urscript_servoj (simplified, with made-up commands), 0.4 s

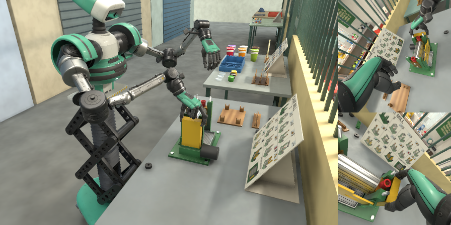R joints 62 38 -64 107 34 -86 58, 531 -105 182, 0 -6 -100, 100 -1 0, 78, tips 15 1 125, 24 94 126, 6 95 125, -10 42 56, -22 42 51. L joints 53 40 -16 103 69 -99 -11, 506 222 334, 0 1 -100, -71 70 0, 24, tips 15 -27 125, 21 -67 125, 4 -66 125, -13 -66 122, -27 -69 109. Torso joints 315. Base. Camera 809 -1043 706, -34 83 -44, 93 38 -1
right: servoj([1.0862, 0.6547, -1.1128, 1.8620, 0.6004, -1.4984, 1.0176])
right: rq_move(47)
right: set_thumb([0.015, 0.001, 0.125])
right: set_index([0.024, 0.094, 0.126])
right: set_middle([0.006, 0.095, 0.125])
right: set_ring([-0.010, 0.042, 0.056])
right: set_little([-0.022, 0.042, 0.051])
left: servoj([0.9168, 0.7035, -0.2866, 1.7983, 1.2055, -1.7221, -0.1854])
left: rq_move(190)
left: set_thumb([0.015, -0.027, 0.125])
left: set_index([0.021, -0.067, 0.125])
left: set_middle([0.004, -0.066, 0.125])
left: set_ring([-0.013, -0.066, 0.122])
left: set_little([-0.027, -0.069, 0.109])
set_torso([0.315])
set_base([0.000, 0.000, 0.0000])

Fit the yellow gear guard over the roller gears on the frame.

right: servoj([1.0823, 0.6602, -1.1101, 1.8691, 0.5974, -1.4925, 1.0216])
right: rq_move(38)
right: set_thumb([0.015, -0.001, 0.125])
right: set_index([0.024, 0.096, 0.126])
right: set_middle([0.006, 0.097, 0.125])
right: set_ring([-0.010, 0.043, 0.056])
right: set_little([-0.021, 0.041, 0.051])
left: rq_move(191)
left: set_ring([-0.013, -0.067, 0.122])
left: set_little([-0.028, -0.069, 0.109])
set_base([0.000, 0.000, 0.0001])
